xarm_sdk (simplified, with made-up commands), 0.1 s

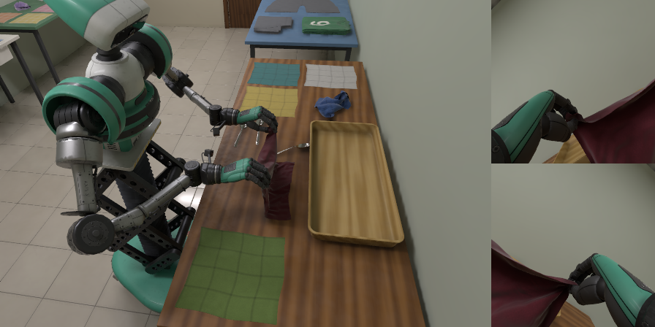R 499 -127 965, 80 7 -59, 59 5 81, 0, tips 14 46 122, 20 54 125, 4 53 124, -13 50 122, -28 52 109. L 496 130 965, 80 -6 -59, -59 5 -80, 0, tips 15 -48 121, 23 -58 125, 4 -55 124, -13 -52 122, -27 -54 109. Base. Camera 575 -858 1680, -14 74 -66, 99 15 -3
right.set_servo_cartesian([498.5, -126.7, 964.9, 126.3, -0.3, 94.8])
right.set_gripper_position(0)
right.move_thumb(14.1, 45.9, 122.0)
right.move_index(20.5, 54.5, 124.7)
right.move_middle(4.0, 53.3, 124.2)
right.move_ring(-12.7, 50.5, 122.0)
right.move_little(-27.9, 52.3, 109.4)
left.set_servo_cartesian([496.4, 129.6, 965.4, -126.4, 0.4, -94.5])
left.set_gripper_position(0)
left.move_thumb(15.0, -48.2, 120.5)
left.move_index(22.9, -57.9, 125.1)
left.move_middle(4.3, -54.8, 123.6)
left.move_ring(-12.5, -52.2, 121.6)
left.move_little(-27.4, -54.2, 108.8)
base.move(0.0, 0.0, 0.0)

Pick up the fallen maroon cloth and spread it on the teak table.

right.set_servo_cartesian([478.7, -126.9, 946.4, 128.5, -0.1, 94.7])
right.move_thumb(18.3, 66.3, 111.8)
right.move_index(19.8, 40.6, 118.7)
right.move_middle(4.0, 48.9, 121.4)
right.move_little(-27.8, 52.7, 109.4)
left.set_servo_cartesian([477.2, 129.9, 946.8, -129.0, 0.5, -94.4])
left.move_thumb(18.2, -63.8, 112.2)
left.move_index(20.6, -43.0, 119.0)
left.move_middle(4.6, -50.6, 121.6)
left.move_ring(-12.6, -52.1, 121.6)
